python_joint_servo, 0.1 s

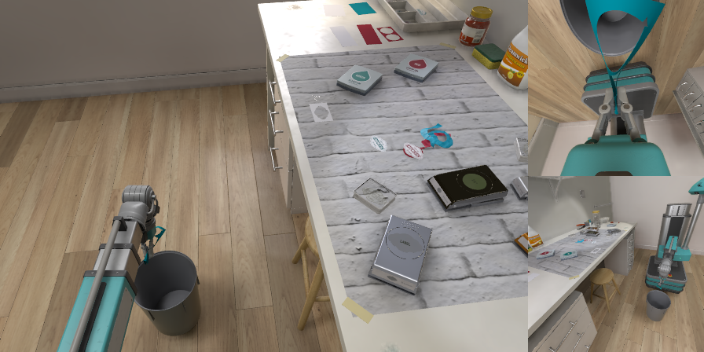R joints 8 56 56 1 -108 3, 576 -71 475, -31 6 -95, -18 -98 0, 2. Torso joints 160. Camera -92 -349 1447, 69 -8 -72, -13 -99 -2
arm.servo_j([0.140, 0.056, 0.056, 0.015, -1.890, 0.046])
arm.gripper.move(0.002)
torso.move(0.160)

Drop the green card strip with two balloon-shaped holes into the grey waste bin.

arm.gripper.move(0.000)
torso.move(0.151)
